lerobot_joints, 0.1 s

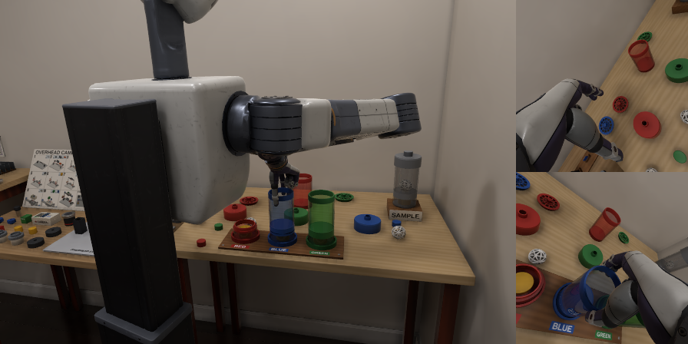R joints 86 33 -109 134 36 -86 105, 412 -62 980, 1 0 -100, 100 8 1, 72, tips 14 5 124, 23 92 126, 6 91 125, -10 43 56, -22 42 51. L joints 75 66 -71 126 61 -70 47, 506 222 1093, 3 -1 -100, -97 26 -3, 96, tips 15 10 124, 24 -103 125, 6 -104 125, -10 -40 66, -21 -39 59. Torso joints 772. Base. Camera -520 -517 1391, 83 47 -30, 48 -87 -5
{"right_j1.pos": 86.4, "right_j2.pos": 32.5, "right_j3.pos": -108.6, "right_j4.pos": 134.4, "right_j5.pos": 36.3, "right_j6.pos": -85.9, "right_j7.pos": 105.3, "right_grip.pos": 75, "right_thumb_x.pos": 14.3, "right_thumb_y.pos": 4.8, "right_thumb_z.pos": 124.2, "right_index_x.pos": 23.5, "right_index_y.pos": 91.5, "right_index_z.pos": 125.5, "right_middle_x.pos": 5.9, "right_middle_y.pos": 91.1, "right_middle_z.pos": 125.1, "right_ring_x.pos": -9.9, "right_ring_y.pos": 42.9, "right_ring_z.pos": 56.1, "right_little_x.pos": -22.1, "right_little_y.pos": 41.7, "right_little_z.pos": 50.7, "left_j1.pos": 75.4, "left_j2.pos": 65.6, "left_j3.pos": -70.8, "left_j4.pos": 125.7, "left_j5.pos": 61.2, "left_j6.pos": -70.4, "left_j7.pos": 46.8, "left_grip.pos": 100, "left_thumb_x.pos": 15.0, "left_thumb_y.pos": 9.8, "left_thumb_z.pos": 123.7, "left_index_x.pos": 24.0, "left_index_y.pos": -103.0, "left_index_z.pos": 125.2, "left_middle_x.pos": 6.3, "left_middle_y.pos": -103.6, "left_middle_z.pos": 125.1, "left_ring_x.pos": -10.0, "left_ring_y.pos": -40.1, "left_ring_z.pos": 66.0, "left_little_x.pos": -21.2, "left_little_y.pos": -39.0, "left_little_z.pos": 59.2, "t1.pos": 772.4, "forward.pos": 0.0, "left.pos": 0.0, "turn_left.pos": 0.0}

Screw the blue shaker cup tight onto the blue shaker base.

{"right_j1.pos": 83.0, "right_j2.pos": 22.1, "right_j3.pos": -104.7, "right_j4.pos": 127.9, "right_j5.pos": 46.8, "right_j6.pos": -105.7, "right_j7.pos": 131.3, "right_grip.pos": 59, "right_thumb_x.pos": 18.9, "right_thumb_y.pos": 40.3, "right_thumb_z.pos": 119.1, "right_index_x.pos": 22.5, "right_index_y.pos": 73.4, "right_index_z.pos": 125.5, "right_middle_x.pos": 6.1, "right_middle_y.pos": 72.9, "right_middle_z.pos": 123.1, "right_ring_x.pos": -10.1, "right_ring_y.pos": 42.7, "right_ring_z.pos": 56.0, "right_little_x.pos": -21.6, "right_little_y.pos": 41.8, "right_little_z.pos": 51.0, "left_j1.pos": 75.4, "left_j2.pos": 65.7, "left_j3.pos": -70.7, "left_j4.pos": 125.6, "left_j5.pos": 61.3, "left_j6.pos": -70.3, "left_j7.pos": 46.6, "left_grip.pos": 100, "left_thumb_x.pos": 15.2, "left_thumb_y.pos": 10.4, "left_thumb_z.pos": 123.4, "left_index_x.pos": 24.0, "left_index_y.pos": -103.8, "left_index_z.pos": 125.4, "left_middle_x.pos": 6.2, "left_middle_y.pos": -103.5, "left_middle_z.pos": 125.1, "left_ring_x.pos": -10.1, "left_ring_y.pos": -40.0, "left_ring_z.pos": 65.1, "left_little_x.pos": -20.8, "left_little_y.pos": -39.0, "left_little_z.pos": 59.4, "t1.pos": 772.3, "forward.pos": -0.1, "left.pos": 0.0, "turn_left.pos": 0.0}
